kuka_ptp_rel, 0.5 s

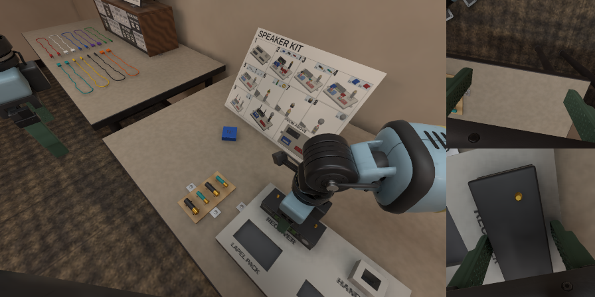R joints 118 37 -101 122 -98 81 34, 406 -128 37, 0 0 -100, 78 -62 0, 69. L joints 144 71 -93 116 106 -104 6, 421 360 240, -1 0 -100, 66 75 -1, 110. Torso joints 364. Base. Camera 207 10 483, 66 9 -75, 13 -99 0

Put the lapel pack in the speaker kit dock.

R: PTP_REL {A1 0.71, A2 0.21, A3 0.71, A4 0.27, A5 1.10, A6 0.67, A7 -0.13}
R: GRIP(68.6)
L: PTP_REL {A1 -0.05, A2 -0.03, A3 -0.04, A4 -0.05, A5 -0.04, A6 0.04, A7 -0.04}
